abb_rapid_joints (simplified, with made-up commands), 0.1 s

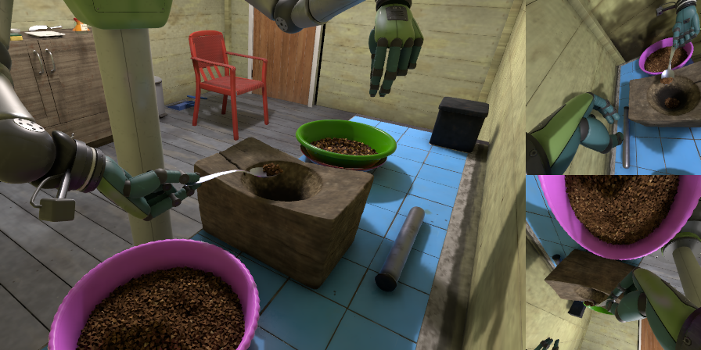R joints 43 20 -27 47 90 -81 97, 645 -128 185, 14 99 6, -12 8 -99, 0, tips 15 40 124, 17 51 125, 6 45 63, -10 43 56, -22 42 51. L joints 58 22 -25 61 55 -79 -33, 713 218 306, 1 1 -100, -71 70 0, 23, tips 15 -28 125, 23 -66 126, 6 -66 125, -10 -40 66, -21 -39 59. Camera 1055 -327 448, -67 56 -48, 62 78 4
T_ROB_R: MoveAbsJ [43.2,20.3,-26.5,46.6,89.8,-81.4,97.2], v10, fine, tool0;
T_ROB_R: g_MoveTo 0.0;
T_ROB_R: Set_thumb [15.3,40.2,123.7];
T_ROB_R: Set_index [17.0,51.0,125.1];
T_ROB_R: Set_middle [6.4,44.8,62.6];
T_ROB_R: Set_ring [-9.9,43.3,55.6];
T_ROB_R: Set_little [-21.9,42.2,50.7];
T_ROB_L: MoveAbsJ [57.6,21.7,-25.5,61.1,55.2,-79.2,-32.5], v10, fine, tool0;
T_ROB_L: g_MoveTo 23.0;
T_ROB_L: Set_thumb [14.8,-27.9,124.5];
T_ROB_L: Set_index [23.4,-66.0,125.7];
T_ROB_L: Set_middle [6.5,-65.8,125.1];
T_ROB_L: Set_ring [-9.6,-39.9,65.6];
T_ROB_L: Set_little [-21.1,-38.7,59.2];

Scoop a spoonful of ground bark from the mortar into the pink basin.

T_ROB_R: MoveAbsJ [43.2,23.8,-25.7,47.7,88.8,-81.9,97.3], v300, fine, tool0;
T_ROB_R: g_MoveTo 0.3;
T_ROB_R: Set_thumb [20.9,63.7,113.4];
T_ROB_R: Set_index [21.2,28.0,113.4];
T_ROB_R: Set_middle [6.5,44.8,62.6];
T_ROB_R: Set_ring [-10.0,43.5,55.4];
T_ROB_R: Set_little [-21.5,42.1,50.7];
T_ROB_L: MoveAbsJ [57.6,21.8,-25.5,61.2,55.2,-79.2,-32.5], v10, fine, tool0;
T_ROB_L: g_MoveTo 23.2;
T_ROB_L: Set_thumb [14.7,-27.8,124.6];
T_ROB_L: Set_index [23.4,-66.1,125.7];
T_ROB_L: Set_middle [6.4,-65.9,125.1];
T_ROB_L: Set_little [-20.8,-38.8,59.3];
